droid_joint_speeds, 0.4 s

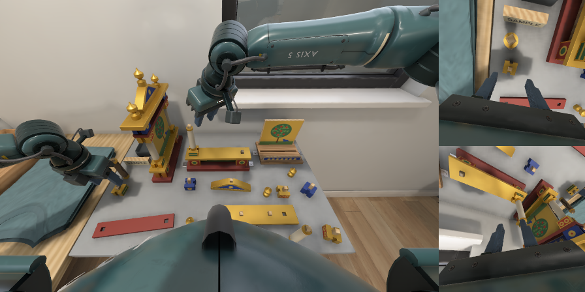R joints 113 19 -99 102 -87 65 -135, 463 43 244, 34 29 -90, -65 76 0, 34. L joints 104 86 -114 129 -101 76 -139, 350 347 89, 13 0 -99, -6 -100 0, 59. Torso joints 303. Base. Head 0 46. Camera 110 0 493, 70 0 -72, 0 -100 0

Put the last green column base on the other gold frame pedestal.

[0.17, 0.58, -0.08, 0.52, 0.20, 0.26, 0.20, 0.69, -0.12, -0.01, -0.08, -0.06, -0.17, -0.21, -0.02, 0.51, -0.001, 0.000, 0.000, 0.000, 0.00, 0.00]
